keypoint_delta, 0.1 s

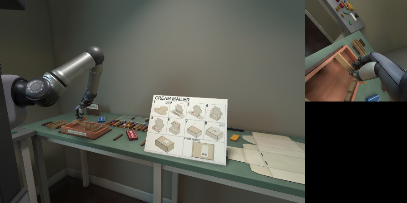R -478 326 1006, -1 100 1, -93 -1 36, 0, tips 12 33 104, 20 45 105, 5 45 105, -8 36 47. Base. Camera 411, 0 20 98, 100 -1 0

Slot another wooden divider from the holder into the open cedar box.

R541510484502499498502499498t501508497i499496498m499497498r500499501 B500500500
